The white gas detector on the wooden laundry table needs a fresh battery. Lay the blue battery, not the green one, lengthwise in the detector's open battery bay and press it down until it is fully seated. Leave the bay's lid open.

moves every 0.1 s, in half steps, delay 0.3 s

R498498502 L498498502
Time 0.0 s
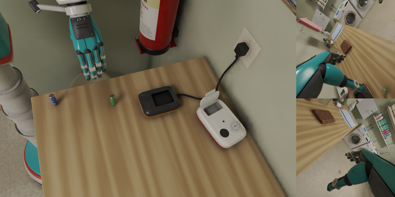C559 R431607297500600500532500405064t510492581i514569582m503570583r492570580l481569568e374567297 L475596329500600500468500595063t510508581i514431582m503430583r492430580l481431568e475562400

hold
Lr500507501l500501501
R496500501 Li501500500m501500500r500528496l501516505
Li502500500r501542478l504536497
Lm501500500r502534465l505541479
Lm501500500r501515469l503526470
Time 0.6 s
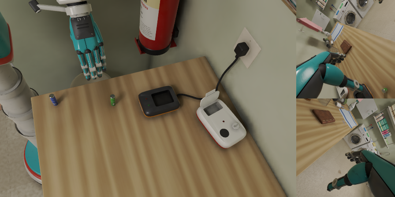C559 R431607297500600500532500405064t510492581i514569582m503570583r492570580l481569568e374567297 L475596329500600500468500595063t510508581i514431582m503430583r492431580l481432568e475562399

Ll501507475
Ll500500490
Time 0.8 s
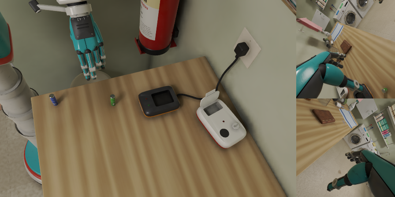C559 R431607297500600500532500405064t510492581i514569582m503570583r492570580l481569568e374568297 L475596329500600500468500595063t510508581i515431582m503430583r492458575l483449572e475562399

L496500501t500499500i500501500m500501500r500500498l500499496
L487510504500506502500t500486501i500514501m500512500l500500498
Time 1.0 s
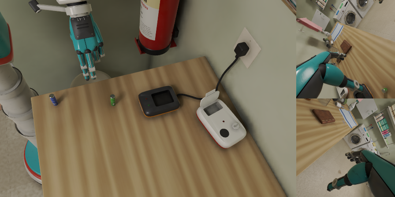C559 R431607297500600500532500405064t510492581i514569582m503570583r492570580l481569568e374568297 L475596329500600500468500595063t510508581i516431582m504430583r493474549l486475552e475562399

L474524508501514504500t500486501
L464536510503524507500t500488500i500512500m500512500
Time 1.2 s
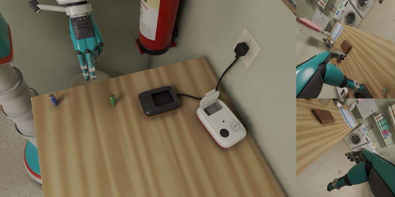C559 R431607297500600500532500405064t510492581i514569582m503570583r492570580l481569568e374568297 L475596329500600500468500595063t510508581i516431582m504430583r493473545l486474541e475562399

L458546511503532509500i500501500m500503500
L458550511502536511500t501477496i499511499m500512498r500500499l501500498
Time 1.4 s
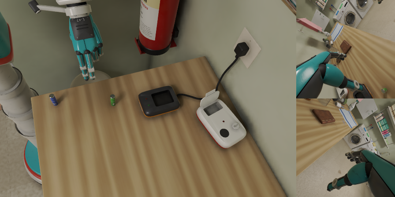C559 R431607297500600500532500405064t510492581i514569582m503570583r492570580l481569568e374568297 L474597329499600500470500595060t510504582i516435583m504433583r493473544l486474540e474563400

L458548511502536511500t500499500i500501500m500503500r501500500l501500500
L460546511502538511500m500501500
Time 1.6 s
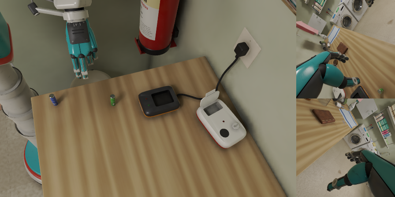C559 R431607297500600500532500405064t510492581i514569582m503570583r492570580l481569568e374568297 L471601330497600501478498598041t510495582i516444583m504442583r493473543l486474540e474563400

L462546510504538511500r500500501l500500501
L464544510504538511500
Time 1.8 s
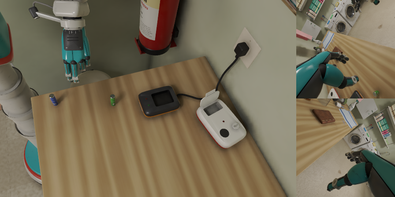C559 R431607297500600500532500405064t510492581i514569582m503570583r492570580l481569568e374568297 L467606331493600503491497600033t510489582i516446583m504445583r493473543l486474539e474564400

L466544510504538511500
L466544510502538511500
